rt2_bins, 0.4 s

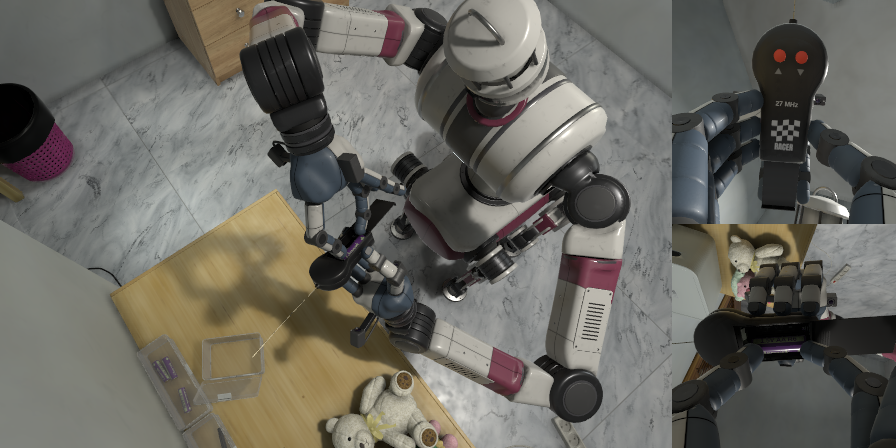R 637 75 410, 3 56 -83, -94 -28 -22, 29, tips 0 -26 145, 23 99 133, 0 21 146, -23 99 133. L 638 91 375, 18 -52 84, -35 76 55, 32, tips 0 26 144, 23 -24 147, 0 -24 147, -23 -24 147. Camera 781 244 973, -23 -31 -92, -81 59 0

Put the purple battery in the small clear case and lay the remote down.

0 128 126 130 128 128 128 226 128 139 121 128 121 134 128 113 115 128 121 134 128 128 128 128 128 128 219 128 128 128 128 128 128 128 128 128 128 128 128
